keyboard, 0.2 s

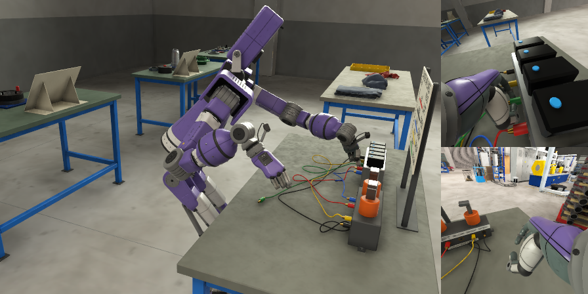R 226 561 1156, 46 87 20, 39 0 -92, 10, tips 18 29 106, 18 65 108, 6 43 74, -10 40 66. L 667 698 1656, 35 92 -19, -26 -10 -96, 3, tips 15 -34 107, 19 -58 108, 7 -45 62, -10 -44 55. Base. Camera 739, 1 35 94, 100 -3 0

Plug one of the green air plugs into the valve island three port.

L> thumb -2 10 5 index -1 -10 5
